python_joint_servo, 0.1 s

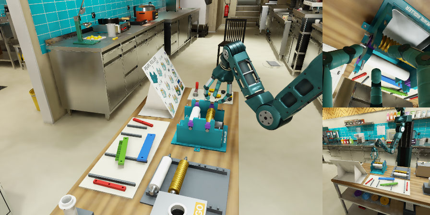R joints 16 24 115 -21 -101 -137, 516 -141 162, 22 11 -97, -43 91 0, 46, tips 0 -34 152, 26 15 152, -26 15 153. Torso joints 717. Base. Camera 77 701 603, 59 -66 -47, -75 -66 -3
arm.servo_j([0.280, 0.412, 2.007, -0.373, -1.755, -2.394])
arm.gripper.move(0.046)
arm.move_thumb(0.000, -0.034, 0.152)
arm.move_index(0.026, 0.015, 0.152)
arm.move_middle(-0.026, 0.015, 0.153)
torso.move(0.717)
base.move(0.000, 0.000, 0.000)

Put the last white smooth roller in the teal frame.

arm.servo_j([0.334, 0.489, 1.991, -0.442, -1.810, -2.396])
arm.gripper.move(0.066)
arm.move_thumb(0.000, -0.041, 0.152)
arm.move_index(0.036, 0.021, 0.152)
arm.move_middle(-0.036, 0.021, 0.153)
